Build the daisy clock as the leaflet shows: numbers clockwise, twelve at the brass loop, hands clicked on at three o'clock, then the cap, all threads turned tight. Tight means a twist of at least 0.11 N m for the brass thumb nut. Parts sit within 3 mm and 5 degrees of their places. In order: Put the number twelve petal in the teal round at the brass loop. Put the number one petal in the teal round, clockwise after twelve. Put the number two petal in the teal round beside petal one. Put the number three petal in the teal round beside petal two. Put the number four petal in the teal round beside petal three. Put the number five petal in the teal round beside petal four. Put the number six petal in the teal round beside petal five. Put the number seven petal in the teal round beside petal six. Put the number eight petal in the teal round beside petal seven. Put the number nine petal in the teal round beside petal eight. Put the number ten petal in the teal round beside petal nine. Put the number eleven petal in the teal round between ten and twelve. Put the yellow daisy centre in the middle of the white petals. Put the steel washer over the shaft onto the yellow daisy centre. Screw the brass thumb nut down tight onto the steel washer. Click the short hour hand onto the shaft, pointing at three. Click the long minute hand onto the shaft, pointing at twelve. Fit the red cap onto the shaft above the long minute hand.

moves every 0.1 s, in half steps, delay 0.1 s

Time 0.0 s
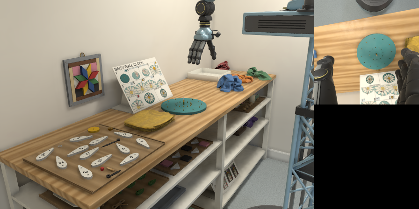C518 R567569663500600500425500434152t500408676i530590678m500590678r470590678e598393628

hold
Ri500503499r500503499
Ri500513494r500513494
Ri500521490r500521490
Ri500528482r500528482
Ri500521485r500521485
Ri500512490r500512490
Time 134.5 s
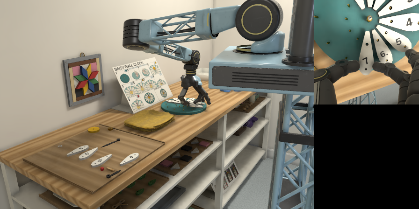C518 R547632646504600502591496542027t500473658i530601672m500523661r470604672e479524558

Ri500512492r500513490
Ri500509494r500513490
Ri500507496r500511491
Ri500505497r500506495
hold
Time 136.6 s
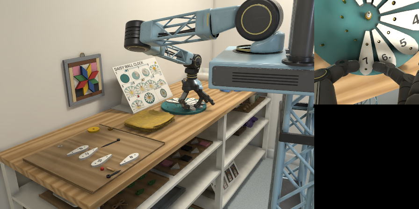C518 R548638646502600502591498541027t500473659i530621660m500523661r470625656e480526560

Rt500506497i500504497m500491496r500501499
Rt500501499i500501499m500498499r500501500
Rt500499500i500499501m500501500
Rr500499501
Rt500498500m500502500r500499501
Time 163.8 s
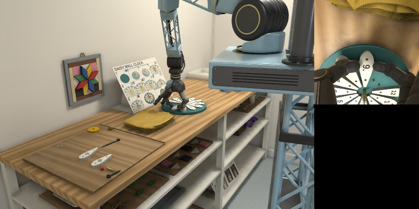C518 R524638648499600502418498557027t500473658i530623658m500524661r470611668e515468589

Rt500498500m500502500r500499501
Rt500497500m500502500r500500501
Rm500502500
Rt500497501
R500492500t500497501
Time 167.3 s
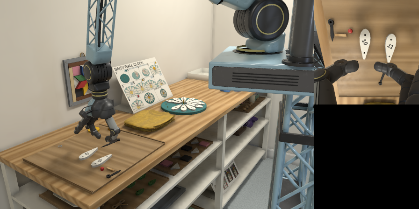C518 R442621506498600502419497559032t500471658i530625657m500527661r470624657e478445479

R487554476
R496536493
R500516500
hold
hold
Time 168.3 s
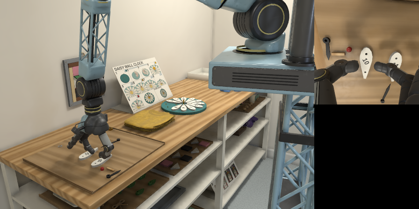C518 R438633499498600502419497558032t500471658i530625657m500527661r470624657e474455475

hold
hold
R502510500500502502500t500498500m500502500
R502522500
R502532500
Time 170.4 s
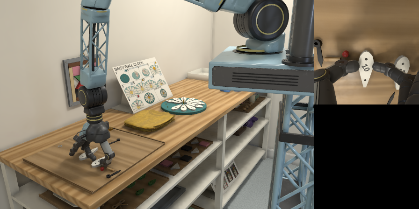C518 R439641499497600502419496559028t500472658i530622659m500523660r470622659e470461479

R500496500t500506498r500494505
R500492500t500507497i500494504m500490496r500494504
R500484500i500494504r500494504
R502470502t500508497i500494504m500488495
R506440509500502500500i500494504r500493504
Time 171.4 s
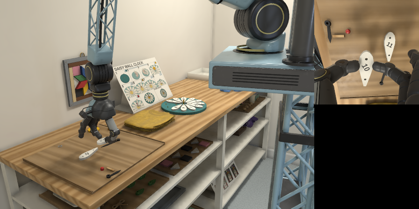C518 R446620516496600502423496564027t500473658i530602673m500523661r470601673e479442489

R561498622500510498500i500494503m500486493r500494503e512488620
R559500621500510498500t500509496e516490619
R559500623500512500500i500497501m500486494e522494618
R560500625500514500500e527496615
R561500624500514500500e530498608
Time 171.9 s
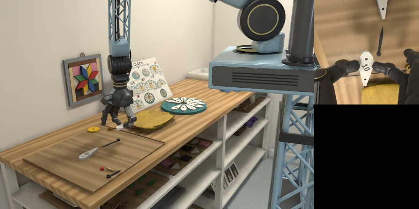C518 R460620544497600502429496570027t500473658i530595676m500523661r470596676e483440514

R562500624500514500500t500508496m500487494r500499501
R561500622500514500500
R559500623500514500500
R559500623500514500500m500488494
R559500623500514500500
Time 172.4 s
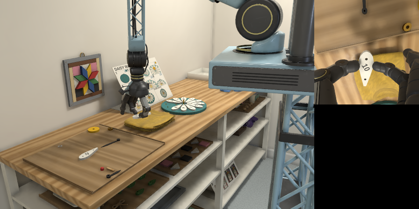C518 R476620576497600502438497578027t500473658i530594676m500523661r470595677e492440541

R559500623502514500500e531514565
R559500623502512500500e528518560
R559500621500512500500
R561500622500512500500
R561500624502512500500
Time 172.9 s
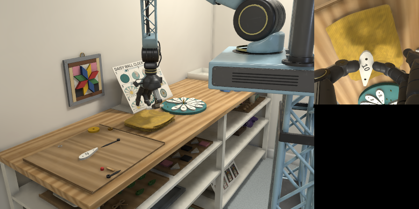C518 R491620607498600502448497585027t500473658i530594676m500523661r470595677e500444559

R559500623502512500500
R559500621502512500500e527532556
R559500623502510500500e527536554
R559504621500508500500e530542557
R558512617500508500500e533550561
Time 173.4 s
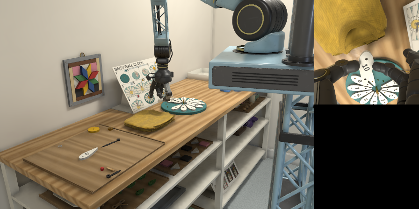C518 R508621642499600503457497590027t500473658i530594676m500523661r470595677e510454577

R550536596e528560560
R534560571502502502500e524570556
R518560537
R507544513
R498522498
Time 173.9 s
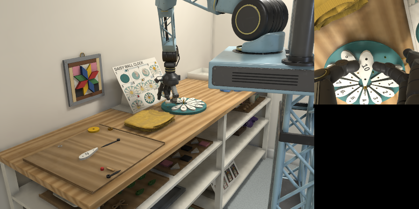C518 R517631658499600502459497591027t500473658i530595676m500523661r470595677e514467588

hold
R500500500
hold
hold
hold
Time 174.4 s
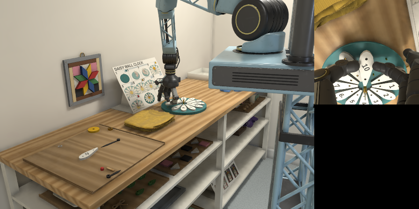C518 R516633658498600503459496591027t500473658i530595676m500523661r470595677e515469589

R498500498
hold
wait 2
Rt500507496i500508497r500508495
Ri500514492r500514492
Ri500514492r500514492
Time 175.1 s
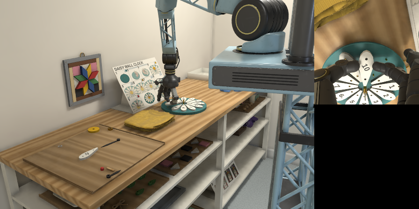C518 R516633658498600503459496591027t500473658i530598675m500523661r470598675e514469589

Ri500514491r500514491
Ri500514491r500514491
Ri500513491r500513490
Ri500511491r500511491
Ri500508493r500506495
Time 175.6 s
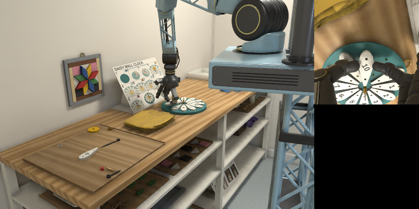C518 R516633658498600503459496591027t500473658i530620661m500523661r470620661e514469589

hold
hold
R500502500500500498500
R498506498503500495500
R496510499505500493500
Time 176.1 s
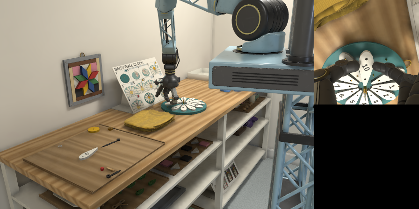C518 R516634658499600503459497591027t500473658i530626656m500523661r470623658e514469589

R496510499
R500510500
R502510500
R500510500
R498510498
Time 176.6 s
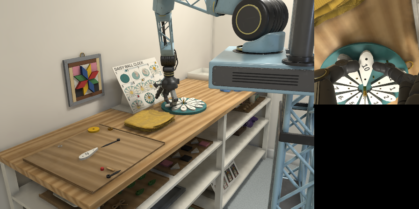C518 R516636658502600505459496591027t500473658i530626656m500523661r470624658e511472588

R500510500
R502506500
Rr500504496
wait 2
Rt500503498m500494497r500502499
Rt500500501m500499500r500499501
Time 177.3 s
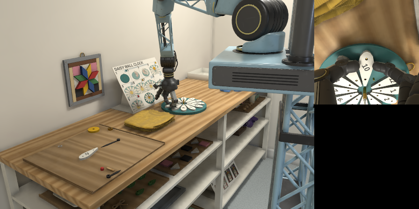C518 R516638658502600505459496591027t500473658i530626656m500523661r470625657e511473588

Rt500499500m500501500r500499501
hold
Rt500498500m500502500
Rt500497500m500502500
Rt500496501m500503500
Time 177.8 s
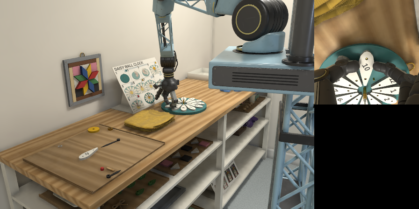C518 R516638658502600505459496591029t500472657i530626656m500525661r470624658e511473588

Rt500495501m500502500
hold
Rt500496501
R500494500t500496501
R500480500
R497456495t500498501
R491426484500498500500t500502500i500500501m500501499
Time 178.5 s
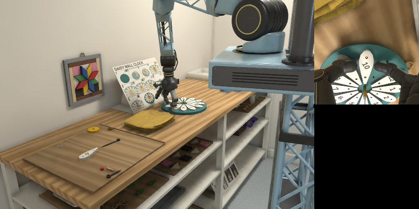C518 R516634657502600505459496591036t500467658i530626656m500527661r470624658e511470587

R474418460500494500500t500504500m500500499r500501499
R453434428500492500500i500499501e471430436
R436462403498490500500e460446431
R428484392498490498500e458460433
R429494392498488498500t500501500e459470437
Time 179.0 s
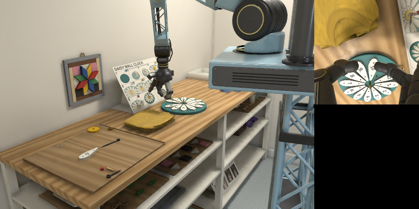C518 R503620639501600505452496588033t500471658i530623658m500527660r470623658e505453572

R429500390498488500500e461474436
R429500388498486500500
R429500388498486500500
R429500390498486500500
R429500392498486500500
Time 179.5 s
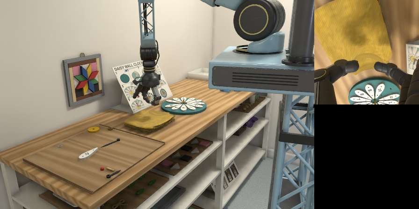C518 R487620613500600505443496582033t500471658i530623659m500527660r470623658e497448559

R427500390498484500500
R429500390498484500500
R429500390498484500500e462494420
R429500390498484500500
R429500388498484500500
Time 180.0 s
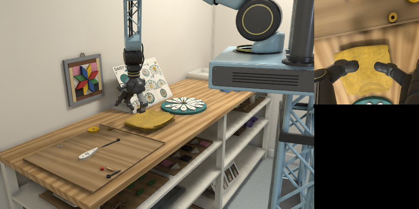C518 R468620585499600504432497574033t500471658i530623659m500527660r470623658e488445541

R429500390500484500500
R429498392500484500500
R429498390498484500500
R429500390498486500500e476506409
R429500392498488502500e477510405
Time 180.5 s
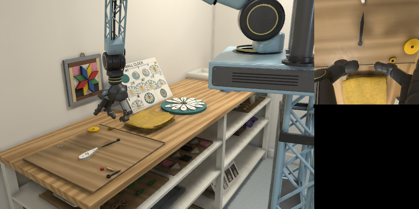C518 R450620557499600503423497563033t500471658i530623659m500527660r470623658e480444519

R429500390498488502500e481512404
R429500388498488500500e483514405
R429504390500488500500
R428508392500488500500
R438526404500490500500
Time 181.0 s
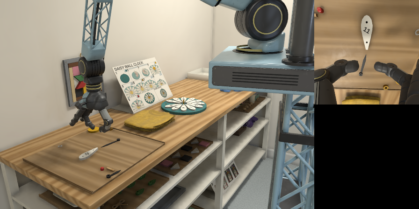C518 R431620528498600502416497555033t500471658i530623659m500527660r470623658e475448493

R453550426
R471562455498496502500
R488552480498498502500
R498530498
R502512502
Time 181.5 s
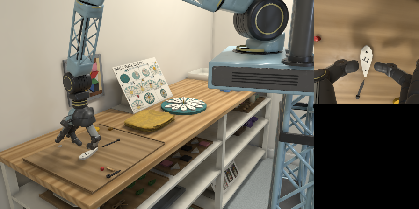C518 R422632514498600502414497551033t500471658i530623659m500527660r470623658e470460482

R500502500
R500500500
hold
hold
R500510500t500498500m500502500
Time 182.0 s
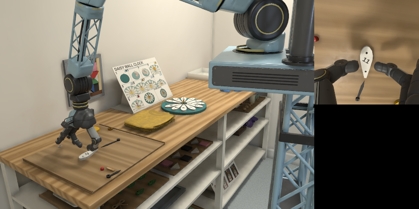C518 R422633514497600501414497551033t500471658i530623659m500527660r470623658e470461483

R498522500
R498532500
R498532500
R502526500
R500518500
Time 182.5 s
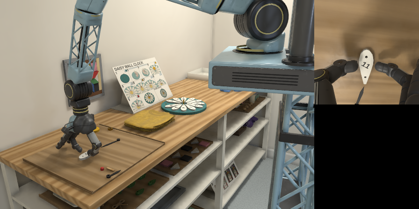C518 R422639514498600501414497551036t500469658i530623659m500529661r470623658e468466484

hold
hold
hold
hold
Rt500503500i500502498m500498500
Rt500506500m500494500
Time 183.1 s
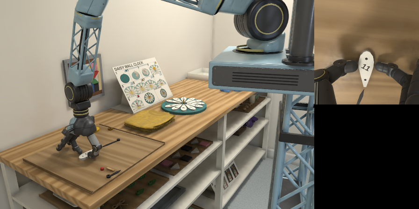C518 R422641514497600501414497551036t500469658i530623659m500529661r470623658e467467485

hold
Rm500494500
Rt500503500
Rt500503498i500501499m500491496r500499500
Rt500509494i500498502m500482490r500496503
Rt500512493i500494505m500477487r500493506
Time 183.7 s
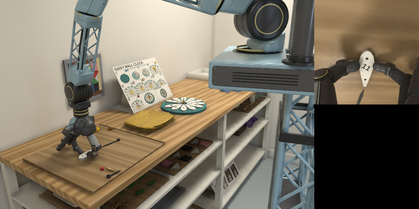C518 R422640514497600501414497551027t500474659i530622660m500524661r470623659e467467485

Rt500511494i500492507m500480489r500493506
Rt500512494i500491507m500479489r500494504
R500498500t500511494i500493505m500480490r500495504
R500496500t500511495i500495504m500482491r500496503
R500492500t500510495r500494504
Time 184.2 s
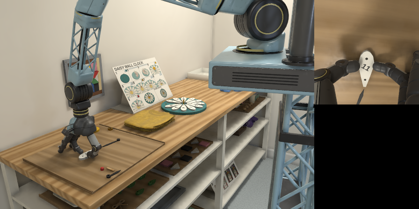C518 R422640514497600501414497551027t500473658i530611668m500523661r470611668e467467485

R500484500m500484492r500496502e505488487
R502470502t500509495m500484493r500499501
R506438509500504500500m500485493r500499501
R515412524500508500500i500501499r500496502
R534414558500512500500t500508495m500486493r500499501
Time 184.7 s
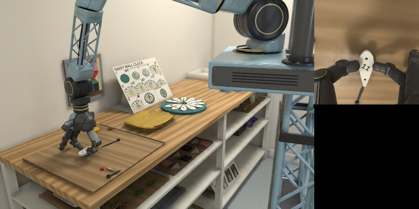C518 R422634515497600501415497552027t500473659i530606671m500523661r470607671e469462483

R554438589500516500500t500508496r500501499
R565468611500520500500m500486494r500500499
R569488619500520498500r500501499e512478583
R571498618500522498500e511490584
R571500618500524498500
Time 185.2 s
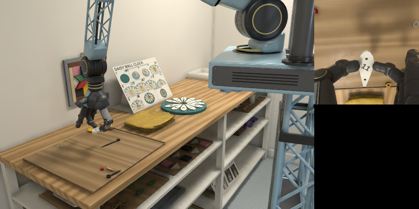C518 R437620540497600502424496565027t500473658i530603674m500523661r470601675e476447503

R571500620500528500500
R571500622500528500500
R571500622502528500500m500487494
R571500620502530498500
R571500618500530500500e520508578
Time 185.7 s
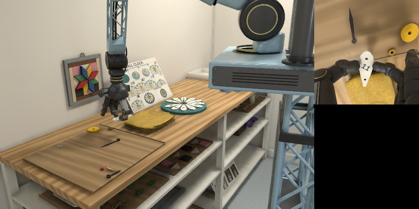C518 R454620568497600503440496580027t500473658i530603674m500523661r470602674e481446523

R571500618500530500500t500507496
R571498620500530500500
R571500620500530500500
R571500620502530500500
R571500620502530500500
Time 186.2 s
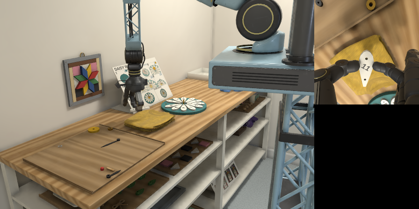C518 R472620599498600503464497593027t500473658i530603674m500523661r470603674e487449543

R569498619502528500500e523526565
R571498618500528500500e525530564
R571500618500526502500e525534564
R569500621502524502500e529534566
R571500620502522500500e532538567
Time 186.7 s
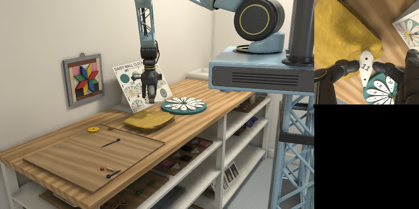C518 R490620629499600503489497599027t500473658i530603674m500523661r470603674e493456560

R571500618502522500500e534542569
R571504618500520500500e536546568
R568510617502516500500e538554570
R556536597502510502500e536566566
R543558573502506502500e530572557
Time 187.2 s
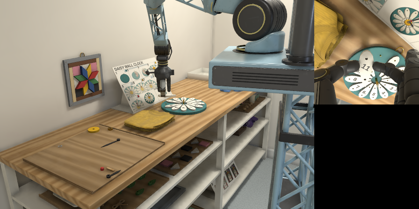C518 R508621660500600503507497600027t500473658i530603674m500523661r470603674e502468578

R522562538e518560539
R507546513
R500524498
hold
hold
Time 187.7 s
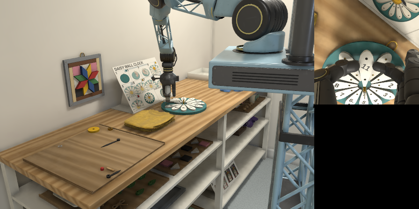C518 R514633670500600504510496599027t500473658i530603674m500523661r470603674e506480587

hold
Rt500508496i500506496m500488494r500506496
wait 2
Ri500506496r500506496
hold
Ri500506496
Rr500506496
Ri500506496
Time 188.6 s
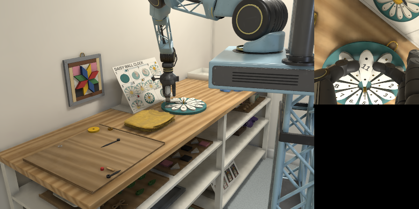C518 R514633670500600504510496599027t500473658i530606671m500523661r470605672e506480587

hold
hold
R498502500
R498506500498498498500
R496510501495496497500
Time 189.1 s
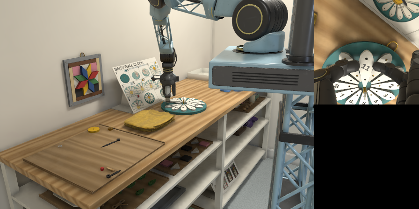C518 R514633670500600504510496599027t500473658i530612668m500523661r470608670e506480587

R498512500
R500512500
R500510500
R500510500
R500510500
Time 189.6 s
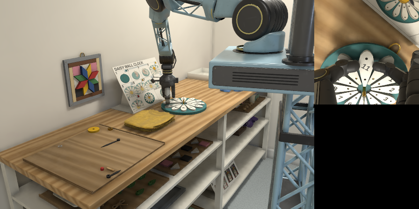C518 R514636670501600502508498600027t500473658i530612668m500523661r470609670e506484588

R500512500i500505496r500505496
Rr500505496
R500508498i500505496r500505496
Ri500505496r500506496
hold
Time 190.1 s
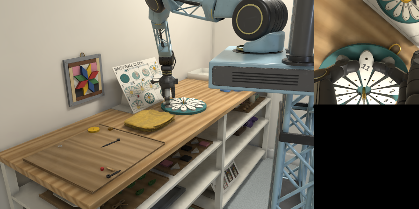C518 R514637670502600504508496600027t500473658i530613667m500523661r470612667e505485587

Rt500507497m500489495r500506495
Rt500503499i500501499m500495498r500501500
R502502500t500499500i500499501m500500501r500498502
Rm500501500
hold
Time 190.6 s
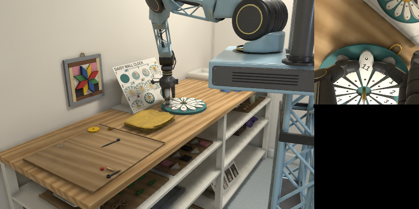C518 R514638670501600502508498600027t500473658i530612667m500523661r470615665e506485588

Rt500498500m500502499
Rt500497500m500503500
Rt500496500
Rt500496500r500497502
Rt500496501
Rr500496503
R500490498
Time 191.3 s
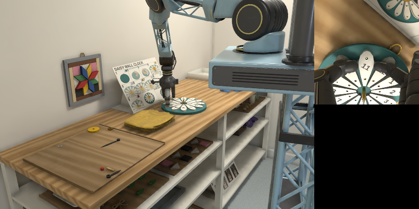C518 R514638670501600502508497600033t500469658i530613667m500526661r470614666e506485588

R500474498
R499444494t500500501r500499500
R497414486500498500500t500502500i500504497m500501500r500505497
R486414452500496500500t500503499i500508494m500501499r500510493e485414454
R474442411500496500500t500503499m500500499r500511492e471420438
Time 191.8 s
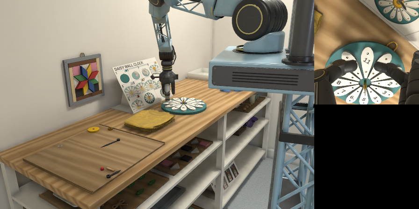C518 R514627669501600502507498600035t500468659i530614666m500526661r470612667e506476585

R449476388500494500500i500506495r500508493e459438429
R425492389i500505496
R410500396498494498500i500505496r500503497
R401500401498492498500i500504496
R399500404498492500500
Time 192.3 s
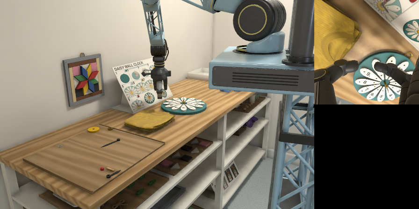C518 R499620644500600503503497600033t500471658i530622660m500527660r470623658e496461568

R398500406500492500500r500501499e447492419
R400500406500492500500e446498415
R397500404500492500500
R400500406500492500500
R400500406498492500500
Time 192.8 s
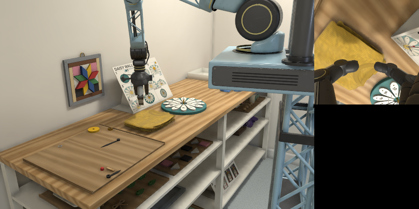C518 R473620620500600503496497600033t500471658i530624657m500527660r470624657e483458547

R398500406498492500500
R398500406500492500500e462514412
R396500411500494500500
R393500413500494500500
R387500427500494500500
